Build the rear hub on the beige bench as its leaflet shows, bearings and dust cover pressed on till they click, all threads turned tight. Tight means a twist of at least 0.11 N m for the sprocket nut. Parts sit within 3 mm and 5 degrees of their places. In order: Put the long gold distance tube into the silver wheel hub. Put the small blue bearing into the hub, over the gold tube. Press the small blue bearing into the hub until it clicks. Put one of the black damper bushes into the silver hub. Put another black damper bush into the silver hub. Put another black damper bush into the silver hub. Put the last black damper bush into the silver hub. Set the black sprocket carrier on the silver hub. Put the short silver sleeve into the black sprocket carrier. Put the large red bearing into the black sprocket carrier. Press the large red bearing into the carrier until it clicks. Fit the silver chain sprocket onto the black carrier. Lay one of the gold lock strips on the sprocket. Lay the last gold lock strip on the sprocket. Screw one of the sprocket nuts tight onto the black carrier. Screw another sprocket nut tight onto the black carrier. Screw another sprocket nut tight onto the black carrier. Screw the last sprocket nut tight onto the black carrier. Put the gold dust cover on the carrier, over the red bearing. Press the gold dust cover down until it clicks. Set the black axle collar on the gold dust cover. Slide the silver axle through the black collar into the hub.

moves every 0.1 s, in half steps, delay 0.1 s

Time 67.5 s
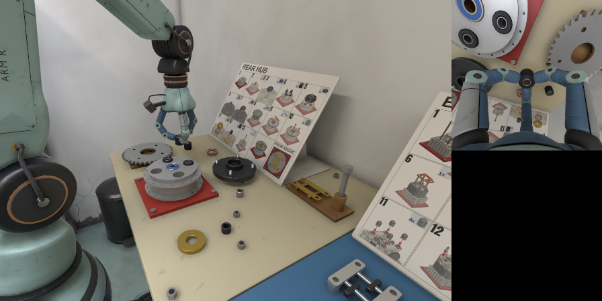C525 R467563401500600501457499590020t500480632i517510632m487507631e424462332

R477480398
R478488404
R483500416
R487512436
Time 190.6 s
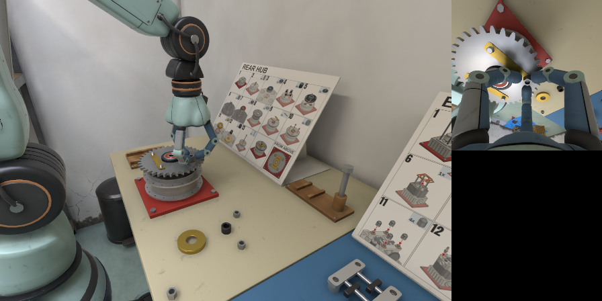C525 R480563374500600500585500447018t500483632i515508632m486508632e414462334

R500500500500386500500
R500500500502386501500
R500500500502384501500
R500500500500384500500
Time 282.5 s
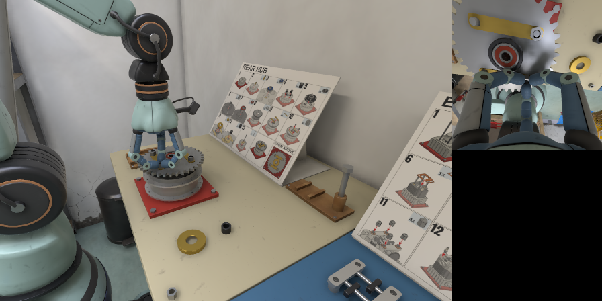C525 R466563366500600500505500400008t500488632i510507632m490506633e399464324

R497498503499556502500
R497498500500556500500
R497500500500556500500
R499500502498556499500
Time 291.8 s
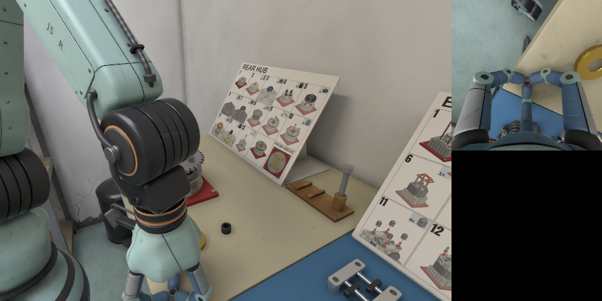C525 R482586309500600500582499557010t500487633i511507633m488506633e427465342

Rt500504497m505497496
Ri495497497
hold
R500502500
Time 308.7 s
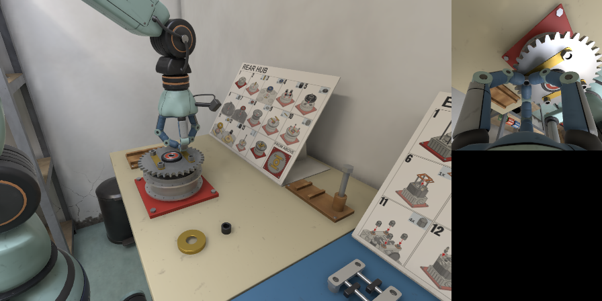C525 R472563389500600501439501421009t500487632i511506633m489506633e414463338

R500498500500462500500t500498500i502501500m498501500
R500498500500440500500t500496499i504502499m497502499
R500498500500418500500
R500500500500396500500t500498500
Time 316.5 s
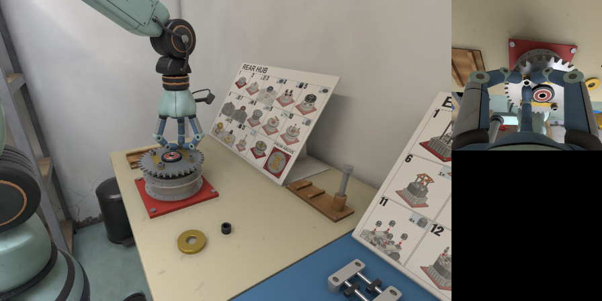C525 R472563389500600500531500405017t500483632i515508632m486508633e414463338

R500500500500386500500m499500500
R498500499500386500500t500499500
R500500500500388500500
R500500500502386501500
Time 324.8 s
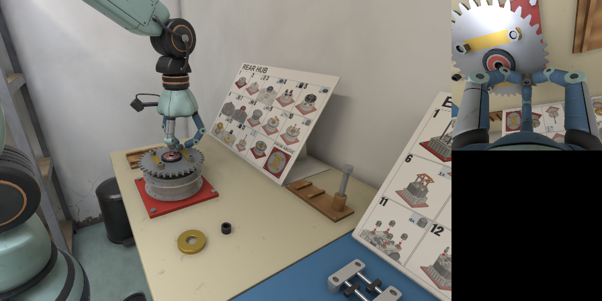C525 R472563389500600500502500600019t500483632i515509632m485509633e414463338

R500500500500384500500
R500500500501386498500
R500500500501386498500
R500500500500390500500
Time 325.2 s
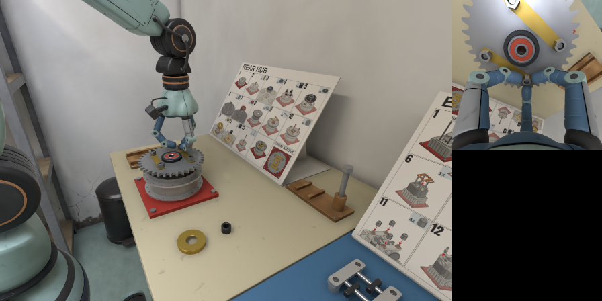C525 R472563389500600501425500566019t500483632i515509632m485509633e414463337

R500500500500406500500
R500500500500428500500
R500500500500460500500
hold
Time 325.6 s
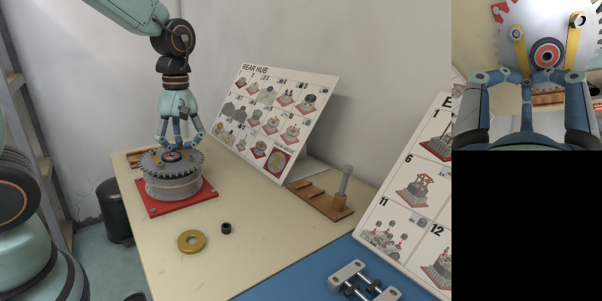C525 R472563389500600500400500508019t500483632i515509632m485509633e414463338

hold
hold
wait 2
R500502500
hold
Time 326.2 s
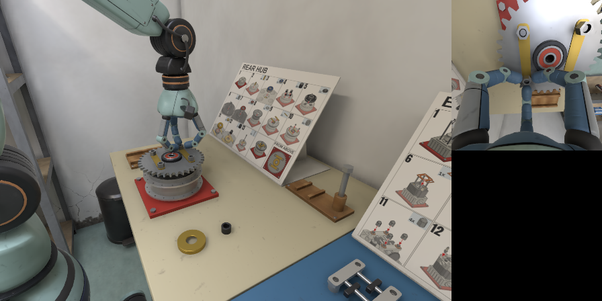C525 R472563390500600500400500507019t500483632i515509632m485509633e414463338

hold
hold
R500500500500504500500t500505501i496498500m505497500
R500500500500508500500
R500500500500516500500i496498500
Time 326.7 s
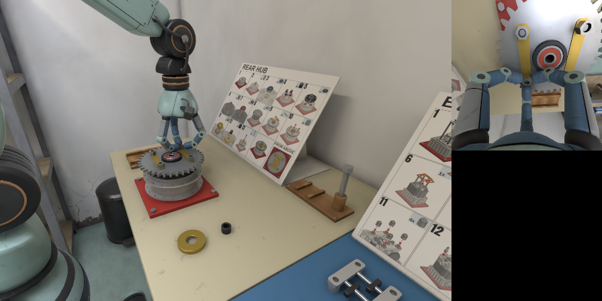C525 R472563390500600500400500510013t500486633i513508633m488507633e414463338

R500500500500528500500t500499500i496497500m505497500
R500500500500550500500t500500499i500499500m501499499
R500500500500570500500t500507495i492496494m509495493
R500500500500592500500t500514490i484492486m516490485
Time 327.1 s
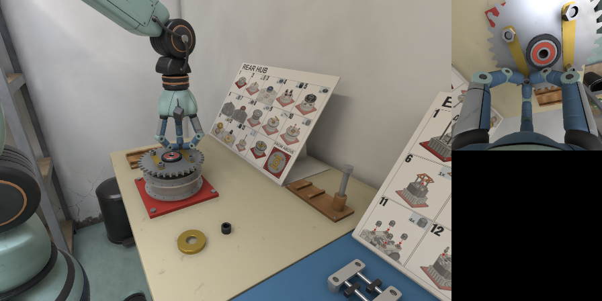C525 R472563390500600500410500544010t500487633i512506633m489506633e414463338

R500500500500608500500t500517487i479489480m521487479
R498500499500616500500t500516488i480489481
R500498500499614502500i481488482m521488480
R500498500499618502500
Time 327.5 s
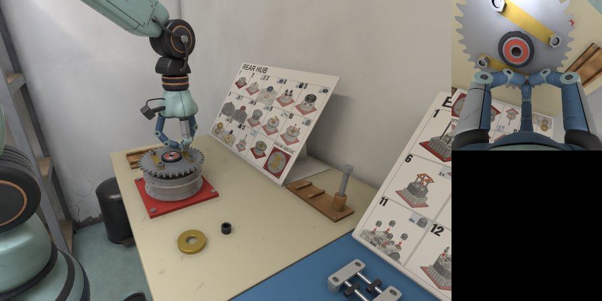C525 R472563389500600500472500596008t500488632i510507632m489506632e414463338

R500498500500618500500
R500498500500616500500
R500498500500618500500
R500498500500618500500
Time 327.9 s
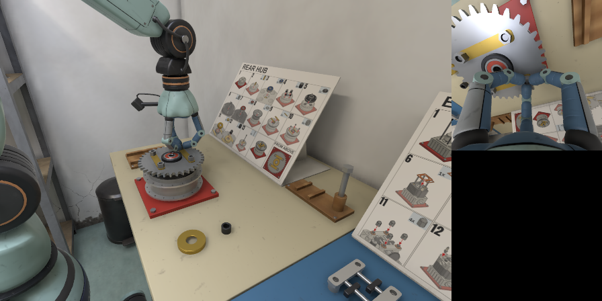C525 R472563389500600500556500583008t500488632i510507632m490506632e414463338

R500498500500618500500
R500498500500618500500
R500498500500618500500
R500498500500616500500
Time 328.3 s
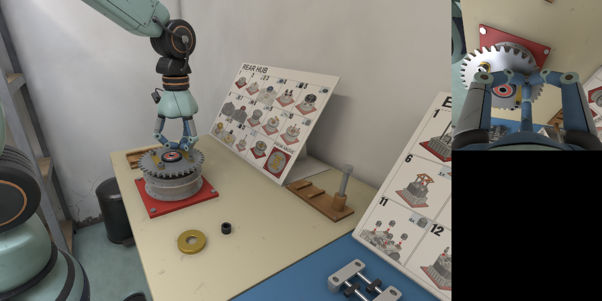C525 R472563389500600500600500509008t500488632i510507632m490506632e414463338

R500498500500616500500
R500498500500606500500
R500498500500594500500
R500498500500574500500
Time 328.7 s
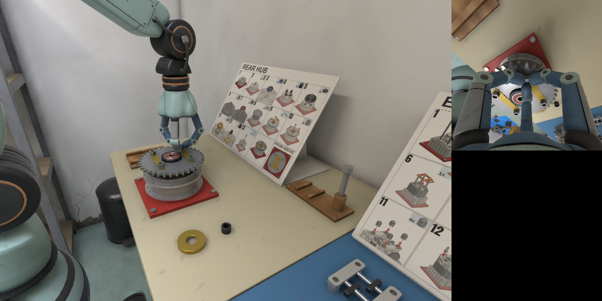C525 R472563390500600501577500436008t500488632i510507632m490506632e414463338

R500498500500564500500
R500498500500558500500
R500498500500554500500
R500498500500554500500t500514490i483488483m520489482
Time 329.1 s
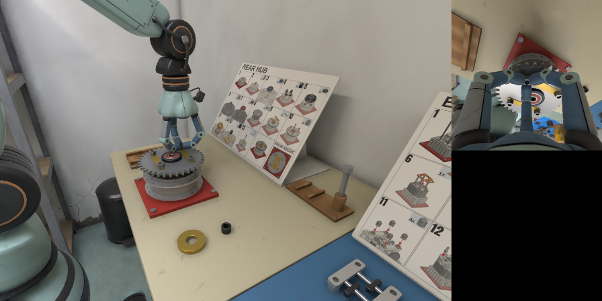C525 R472563390500600501541501409008t500488632i510507632m490506632e414463338

R500498500500556500500t500510493i487490488m516491487
R500498500499556502500
R500498500499554502500
R500498500500554500500
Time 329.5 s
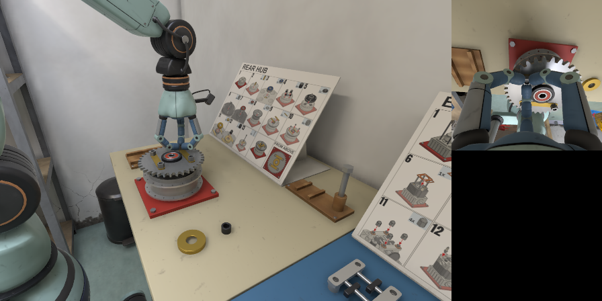C525 R472563390500600500500500400008t500488632i510506632m490506633e414463338

R500498500498556499500
R500498500498556499500
R500498500500554500500
R500498500500556500500t500513491i484490485m517490484
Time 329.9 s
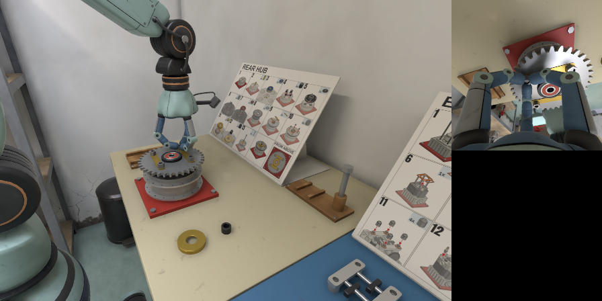C525 R472563390500600500460500408008t500488632i512506632m490506633e414463338

R500498500500552500500t500514490i481489483m518488482
R500500500500534500500t500516488i479489480m520487479
hold
Rm519486479
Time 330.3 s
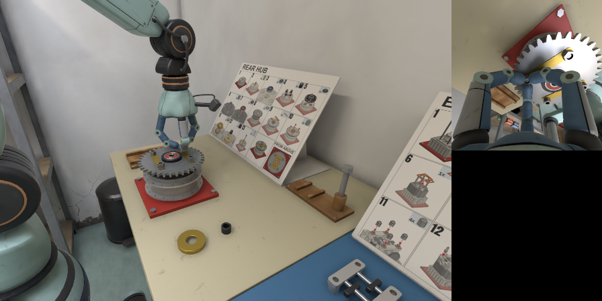C525 R472563390500600500438501421009t500488633i512505632m491507633e414463338

Ri478489480
Rt500512491i483491485m515489485
Rt500504498i493497496m506496496
Rt500499500i501500500m499501500
Rt500497500i503502500m497502500
Rt500495500i505503500m495503500
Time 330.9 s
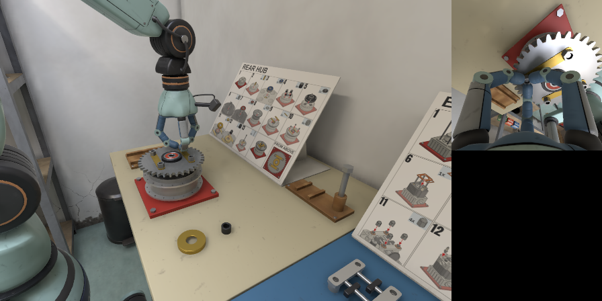C525 R472563390500600500439500421011t500487633i513505633m490508633e414463338

Rt500494500i505504500m494502500
Rt500496500i502502500
Rt500499500i500501500
Rm499500500
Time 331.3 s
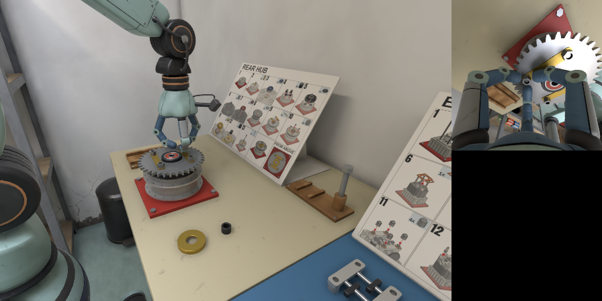C525 R472563390500600500438500421022t500481633i517509633m484510633e414463338

hold
hold
R500486500t500488499i510506500m490505499
R504474498t500483504i515510505m485508505
R523470488
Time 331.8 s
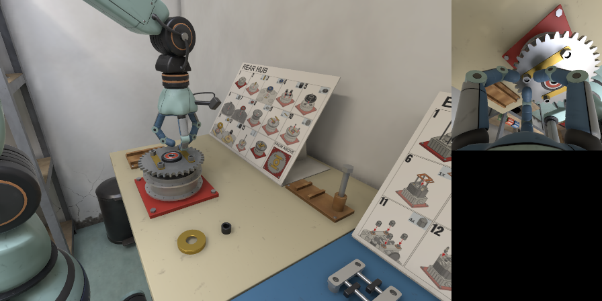C525 R472560389500600500438500421039t500472634i524513634m477514634e413462337

R545472478500498500500i508505504
R569482467500496500500
R586492456500494500500
R586502447
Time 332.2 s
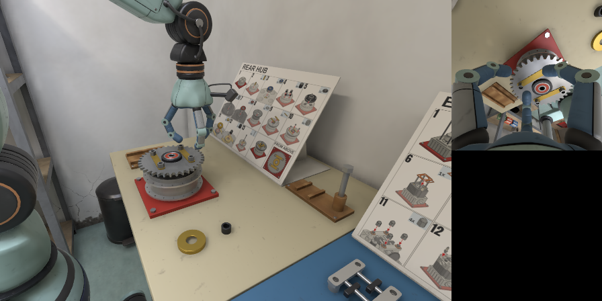C525 R486556383500600501440501420056t500465637i531518638m469518638e416463341

R582506436498496499500
R566510424498494499500
R545512412498494499500
R516516405498494499500
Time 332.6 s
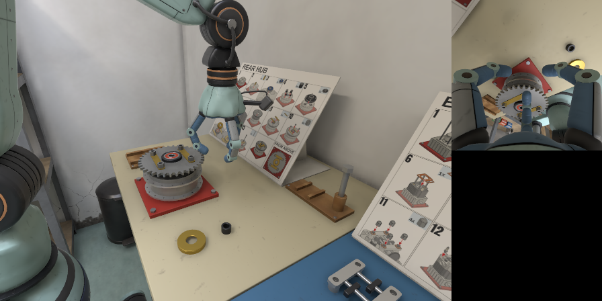C525 R499558369499600501443500418056t500465637i532518638m469518638e422464344

R489520403498494499500
R468524406498494499500
R455526411497494497500
R450532420
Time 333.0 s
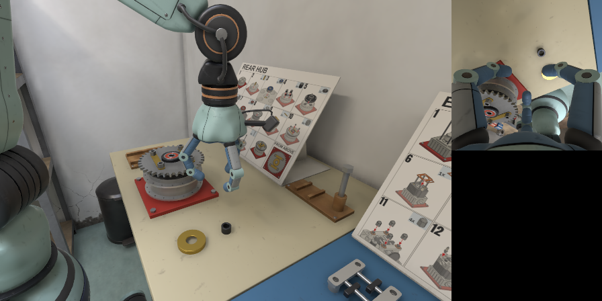C525 R495563346500600501447501415056t500465637i532518638m469518638e417463344

R451540431497496500500
R460544449499496502500
R472542468
R486534483
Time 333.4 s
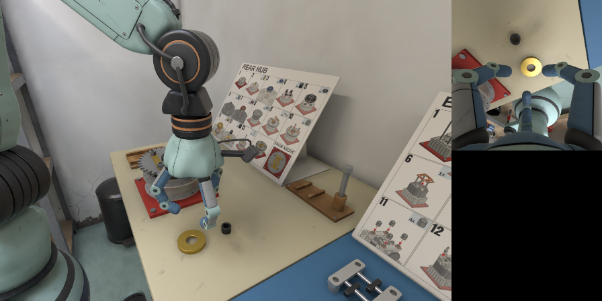C525 R487572335500600501449501414056t500465637i532518638m469518638e414463345

R495522493
R498512499
hold
hold
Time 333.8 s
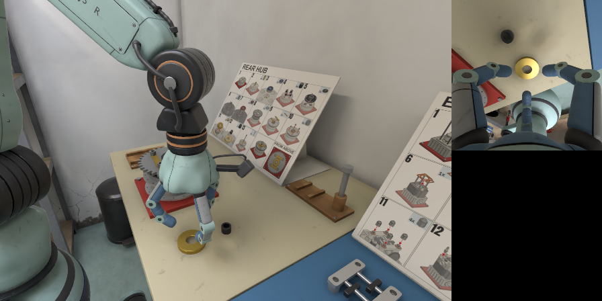C525 R486575334500600500449500414056t500465637i532518638m469518638e415463345

hold
R498510499
R497522497
R497534497
R498542499
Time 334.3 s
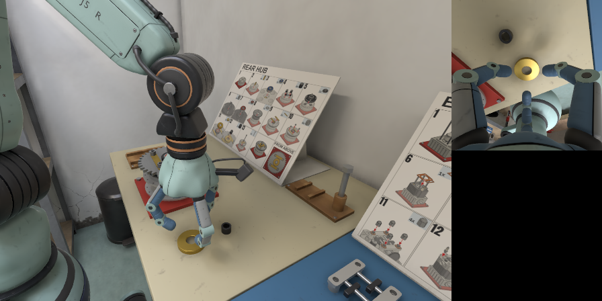C525 R486578334500600500449500414056t500465637i532518638m469518638e418464345

R500534500
R500522500
hold
hold
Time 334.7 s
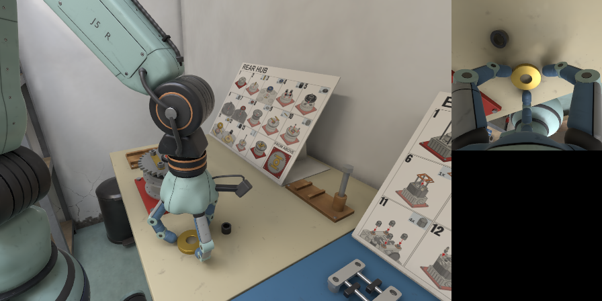C525 R485584334500600500449500414056t500465637i532518638m469518638e422464344

R500500500
hold
Rt500502499i495498495m503498495
Rt500506496
R500502500i496498496m503498496
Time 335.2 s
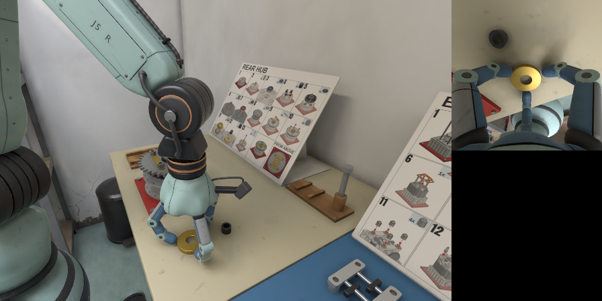C525 R485584334500600500449500414049t500467636i528517634m472516634e422464344

R500504500t500503497i497498499m504498498
R500506500t500498501i495497500m501500500
Rt500495503i498499500m499500500
Rt500499502i497498499m502499499
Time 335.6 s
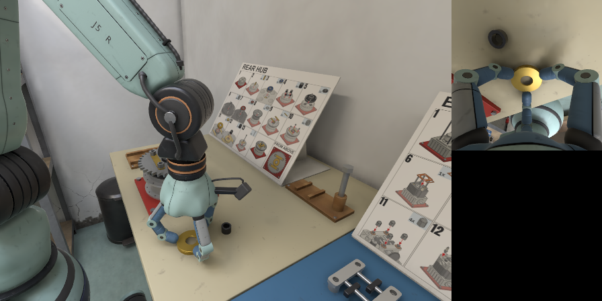C525 R485585333500600500449500414047t500467635i526515633m472516633e422464344

Rt500503500i495497497m505498498
hold
hold
R500490503t500502499m505498499
R502472504
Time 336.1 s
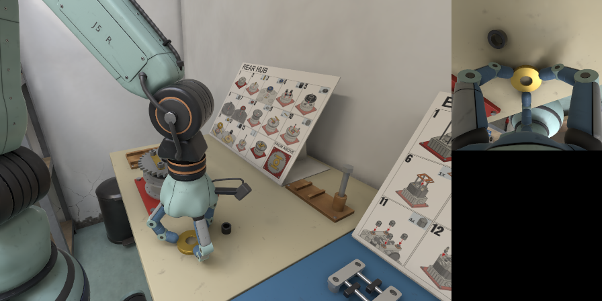C525 R485585333500600500449500414046t500468635i526514632m473515632e422464344

R511448518i495498498m505498498
R524432534t500502500m506498498
R538432554t500506496i493496499m508496498
R537450556t500508498i498499502m502499502
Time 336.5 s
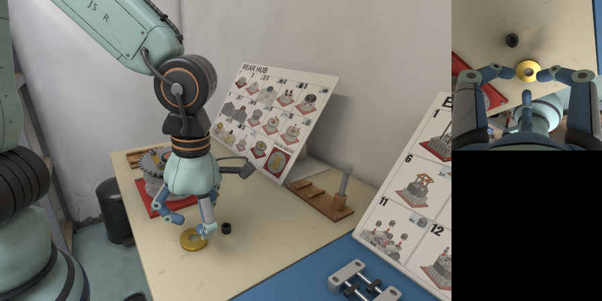C525 R489573339500600500449500414037t500471634i521512630m478513631e416463344

R519478530i498499502m502499502
Ri498499502m502499502
Rt500503500i497498501m504498501
R500500500500500500500t500504500i496498500m504497500
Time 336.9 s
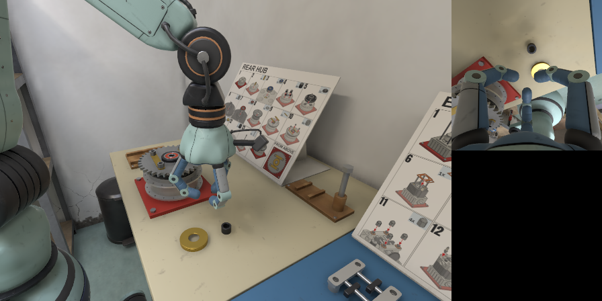C525 R493568345500600500449500414027t500478633i518510632m481511633e417463344

Rt500504500i496497500m504497500
Rt500504500i496497500m504497500
Rt500504500i496498500m504498500
Rt500504500i496498500m505498500
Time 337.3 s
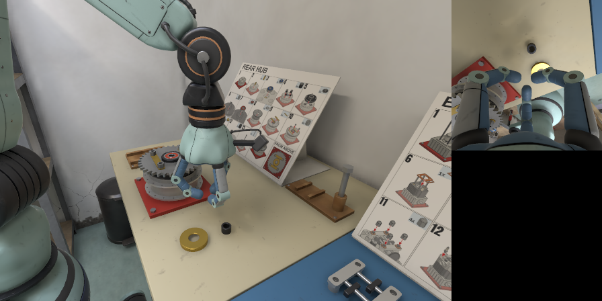C525 R493568345500600500449500414016t500483633i513507633m486508633e417463344

Rt500504500i496498500m505497500
Rt500504500i496498500m505497500
Rt500505500i496497500m505497500
Rt500505500i496497500m505497500
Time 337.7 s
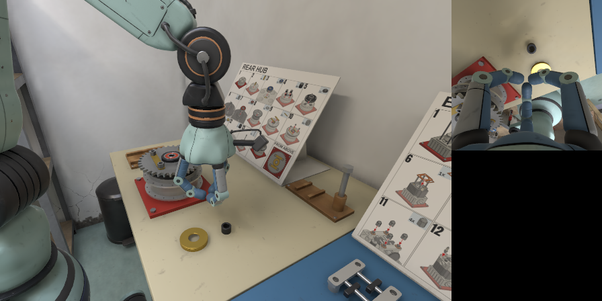C525 R493568345500600500449500414005t500488633i509505633m492505633e417463344

Rt500505500i496497500
R498502499t500493500i507505500m492504499
R492510488t500481500i517511499m482511499
R484518476t500476503i524514504m476514504
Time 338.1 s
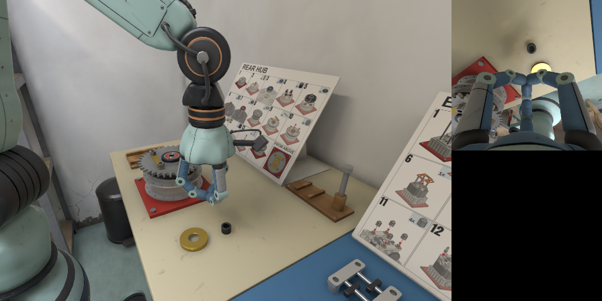C525 R492569344500600500449500414007t500487633i510505633m491505633e417463344

R475526465t500481504i519511505
R473530461
R479524469
R487514481
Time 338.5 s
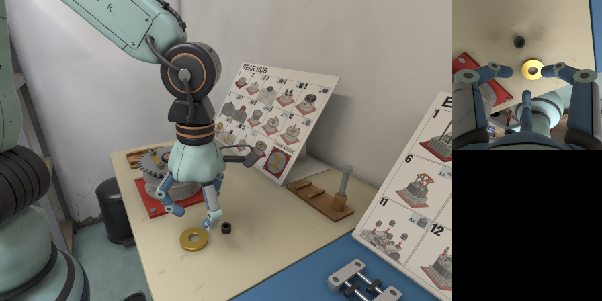C525 R487574337500600500449500414055t500465637i531518638m470517637e416463344

hold
R498502499
hold
Rt500499501
